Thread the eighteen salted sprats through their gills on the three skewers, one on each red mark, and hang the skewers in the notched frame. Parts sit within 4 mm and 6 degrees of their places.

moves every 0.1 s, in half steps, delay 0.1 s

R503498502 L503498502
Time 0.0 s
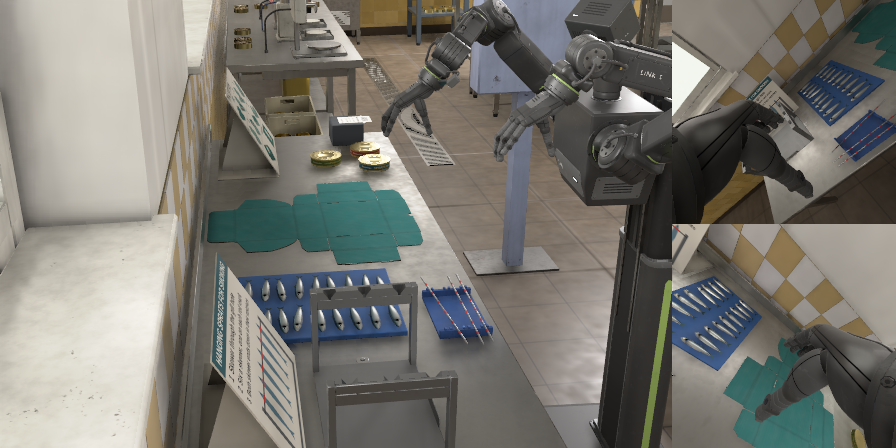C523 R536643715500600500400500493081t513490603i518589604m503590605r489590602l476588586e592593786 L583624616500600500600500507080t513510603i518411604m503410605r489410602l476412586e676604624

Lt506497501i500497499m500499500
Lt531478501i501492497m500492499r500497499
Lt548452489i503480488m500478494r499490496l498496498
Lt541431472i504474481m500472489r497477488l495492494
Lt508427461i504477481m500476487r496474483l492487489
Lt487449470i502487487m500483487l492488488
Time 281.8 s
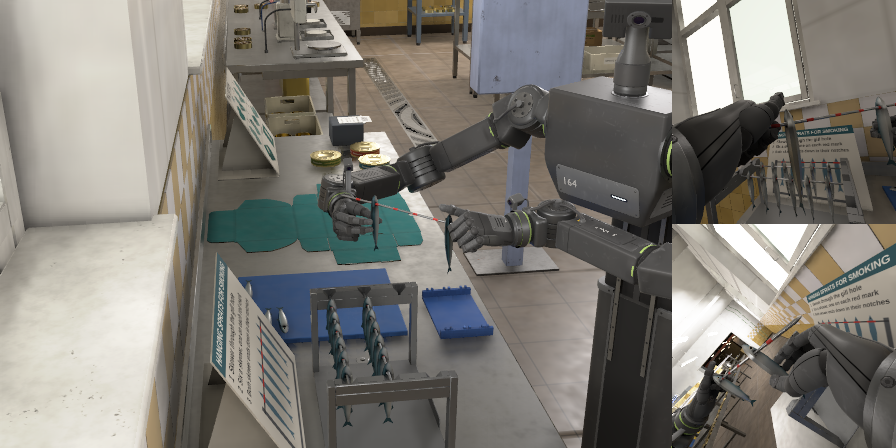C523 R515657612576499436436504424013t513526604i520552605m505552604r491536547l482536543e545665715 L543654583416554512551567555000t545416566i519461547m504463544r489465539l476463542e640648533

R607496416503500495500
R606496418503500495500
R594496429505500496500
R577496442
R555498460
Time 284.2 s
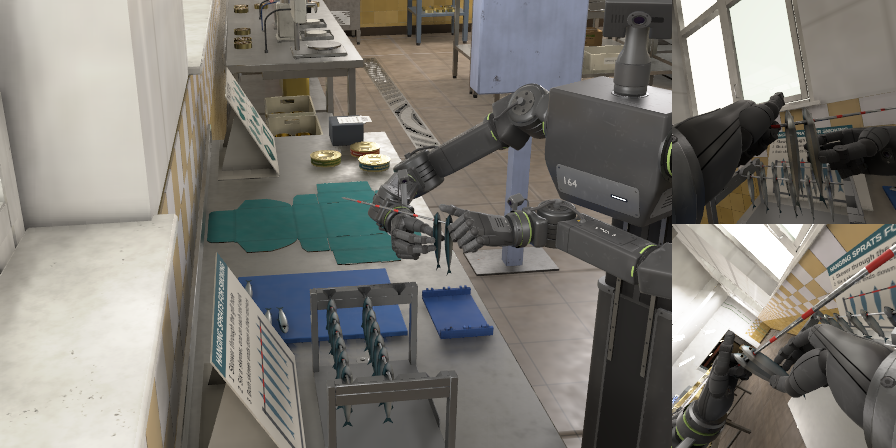C523 R540657592576498436436509424014t512525604i520552605m505552605r491536547l482536543e543667709 L543654583416554512551567555000t545416566i519461547m504463544r489465539l476464541e640648533

Rt500499500i500502500m500502500
Rt500498500i500503500m500503500
Rt500498500i500503500m500503500
Rt500495500i500505500m500505500r500499503l500498502
Ri500505500m500505500l500499502 Lt499500500
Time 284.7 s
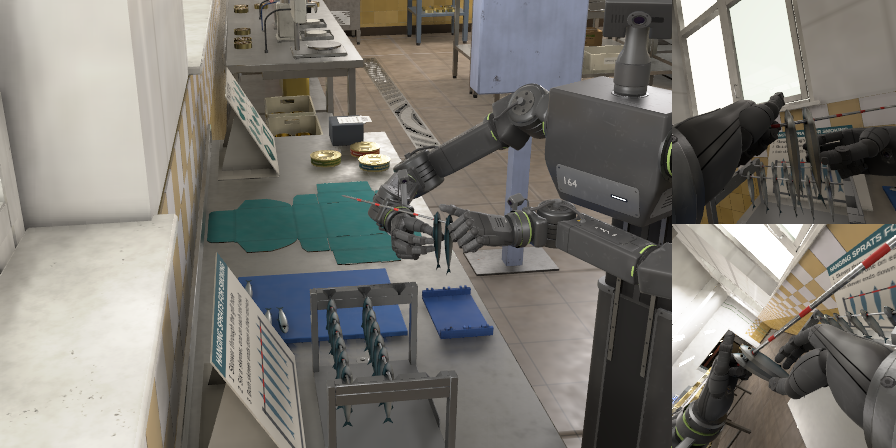C523 R540657592576498436436509424021t512522604i520556605m505556605r491536547l482535543e543667709 L543654583416554512551567555000t545416566i519461547m504463544r489465539l476464541e640648533

Rr500499506l501498504 Lm500499500
Rr500499504
Rr500500503l500500501
R500500503r500500502l500500501 Lt501500500
R492500511l500499502
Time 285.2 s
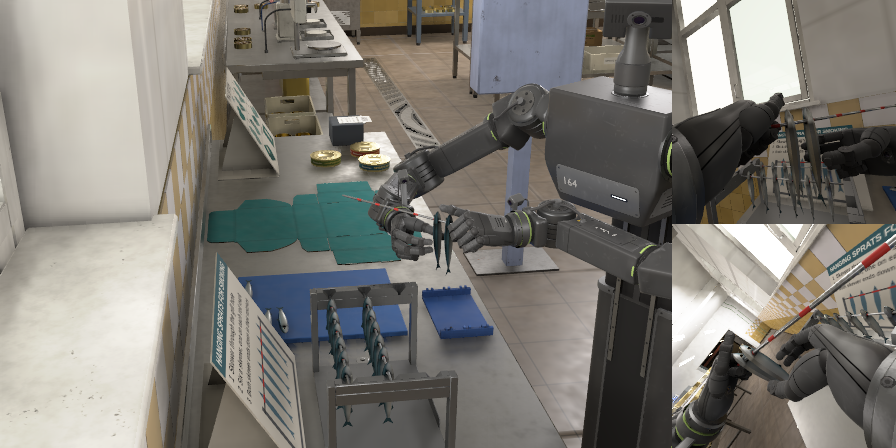C523 R540657592576498436436509424029t512519604i520560605m505560605r491534553l482533547e543667709 L543654583416554512551567555000t544416565i519461547m504463545r489465539l476464541e640648533

R476500524
R452502544r500500501l500500501
R426504568l501500501e509496528
R403504586e508490530
R387504599r500499501e503488527
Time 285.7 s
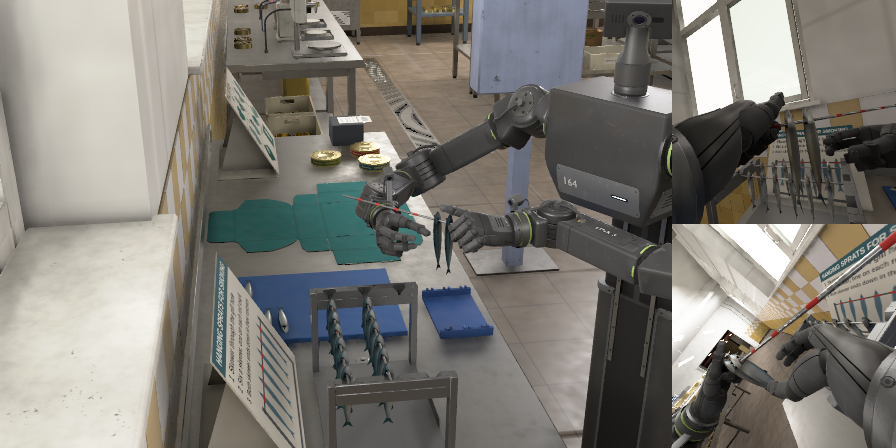C523 R529658601576499435436509424029t512518604i520560605m505560605r491534555l482532549e545666714 L543654583416554512551567555000t546416566i519461547m504463545r489465539l476464541e640648533

R377504607e499486519
R374504610e491484509
R377506607502500501500e486478500
R384510600507502505500
R401520582518506513500
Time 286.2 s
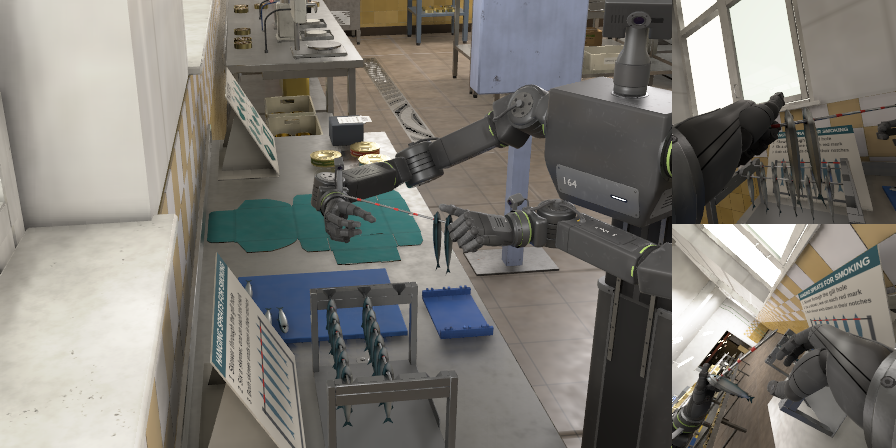C523 R506659620576499435436509424029t512518604i520560605m505560605r491533556l482532550e544663716 L543654583416554512551567555000t546416566i519461547m504463545r489465539l476464541e640648533

R420534559532512520500
R436546539547518528500
R448554525556522534500
R454560517561522538500
R459562513565524540500
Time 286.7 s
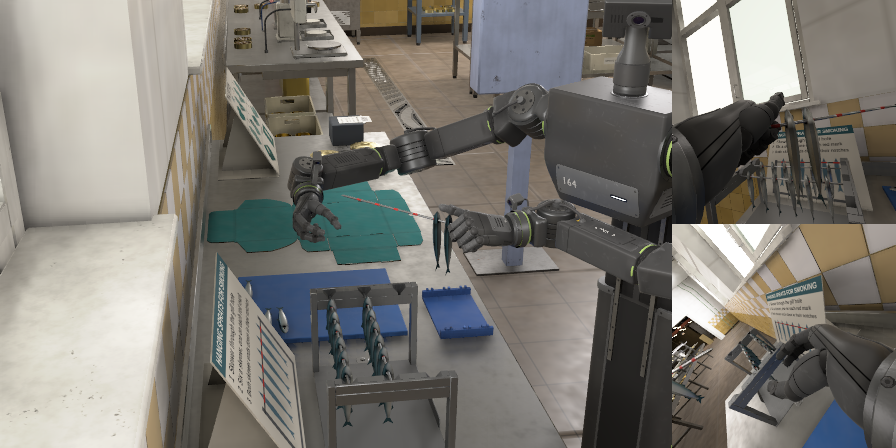C523 R490669630568528432427517434029t512518604i520560605m505560605r491533556l482532550e540656717 L543654583416554512551567555000t546416566i519461547m504463545r489465539l476464541e640648533

R459562510565524540500
R459562510565524540500
R460562509565524540500
R460562509565524540500
R461562507563524542500
